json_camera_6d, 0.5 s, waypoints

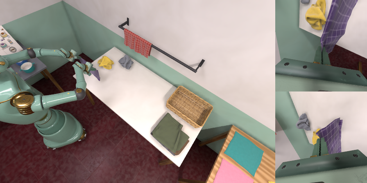R -434 -223 1355, 38 -4 92, -52 82 25, 2. L -621 -364 1449, 36 -3 93, -53 82 23, 2. Base. Camera 1288, 6 -51 -86
{"right": {"position": [-0.434, -0.223, 1.355], "rotation": [0.766, 0.573, -0.290, -0.518, 0.818, 0.250], "gripper": 0.002}, "left": {"position": [-0.621, -0.364, 1.449], "rotation": [0.769, 0.574, -0.282, -0.526, 0.819, 0.232], "gripper": 0.002}, "base": [0.000, 0.000, 0.000]}

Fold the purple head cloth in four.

{"right": {"position": [-0.413, -0.227, 1.388], "rotation": [0.766, 0.574, -0.290, -0.483, 0.811, 0.330], "gripper": 0.000}, "left": {"position": [-0.600, -0.370, 1.480], "rotation": [0.767, 0.576, -0.282, -0.496, 0.812, 0.309], "gripper": 0.000}, "base": [0.000, 0.000, 0.000]}
